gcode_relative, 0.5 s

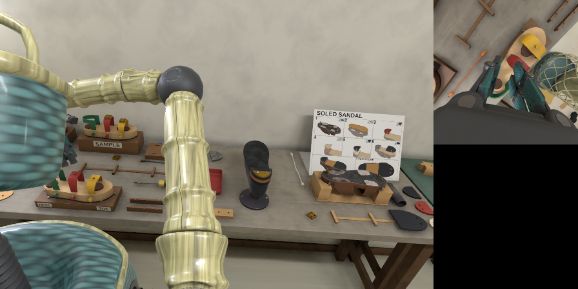R 695 224 173, 8 -18 -98, -94 -35 -1, 26. Base. Camera -153 -215 787, 84 -9 -53, -6 -100 7

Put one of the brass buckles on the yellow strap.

G91 G1 X62.2 Y-24.6 Z-8.4 A3.3 B1.0 C-36.1 S25.8
